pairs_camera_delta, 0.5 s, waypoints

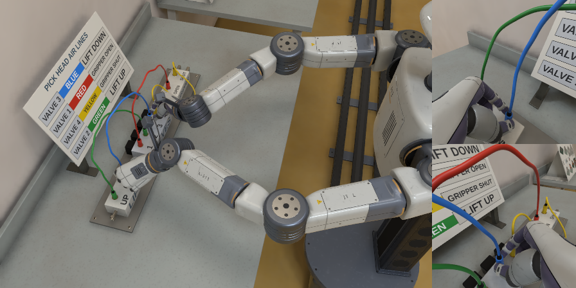R -202 -90 1345, -65 47 60, -8 -82 56, 2, tips 15 36 124, 15 60 126, 7 45 63, -10 43 57, -22 42 51. L -263 77 1218, -39 9 92, 77 -51 38, 2, tips 15 -35 125, 16 -59 127, 7 -45 64, -10 -43 57, -22 -41 51. Base. Camera 1099, -1 -61 -79

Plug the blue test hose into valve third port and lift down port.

R: position x=+0 y=+7 z=+9 grip=-1 thumb thumb_x=+1 thumb_y=+7 thumb_z=-2 index index_x=+1 index_y=-9 index_z=-2 middle middle_x=+0 middle_y=+0 middle_z=+0 ring ring_x=+0 ring_y=+0 ring_z=+0 little little_x=+1 little_y=-1 little_z=+0 | L: position x=+0 y=+7 z=+9 grip=-2 thumb thumb_x=+1 thumb_y=-11 thumb_z=-4 index index_x=+1 index_y=+11 index_z=-4 middle middle_x=+0 middle_y=+0 middle_z=+0 ring ring_x=+0 ring_y=+0 ring_z=+0 little little_x=+0 little_y=+0 little_z=+1 | base forward=+0 left=+0 turn_left=+0.0
